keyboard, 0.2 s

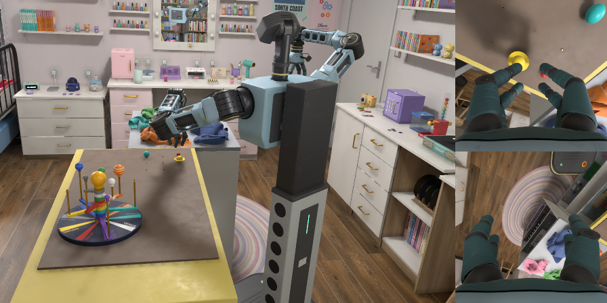R 351 394 2089, 0 100 0, -76 0 -65, 112, tips 19 -66 131, 19 66 131, -19 66 131, -19 -66 131. L -201 666 1823, 2 100 -1, -65 2 76, 26, tips 19 21 131, 19 -21 131, -19 -21 131, -19 21 131. Base. Camera 766, 2 36 93, 100 -5 0

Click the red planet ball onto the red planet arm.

L> d9 f15 w32 e1
